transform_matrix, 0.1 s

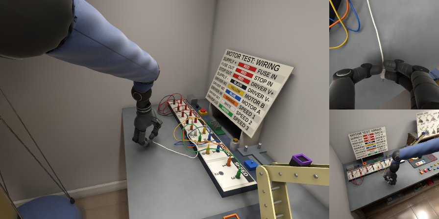R 721 -225 34, 10 11 -99, -88 -45 -14, 2, tips 0 -15 158, 15 6 160, -15 12 160. Base. Camera 543 -840 538, 34 81 -47, 92 -39 0
matrix: 0.457 -0.883 0.105 0.721 -0.888 -0.447 0.109 -0.225 -0.049 -0.143 -0.988 0.034; gripper: 0.002; thumb: 0.000 -0.015 0.158; index: 0.015 0.006 0.160; middle: -0.015 0.012 0.160
base: 0.000 0.000 0.000

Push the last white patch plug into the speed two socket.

matrix: 0.207 -0.959 0.196 0.728 -0.969 -0.172 0.178 -0.234 -0.137 -0.227 -0.964 0.041; gripper: 0.000; thumb: 0.000 -0.010 0.156; index: 0.015 0.001 0.158; middle: -0.015 0.007 0.158
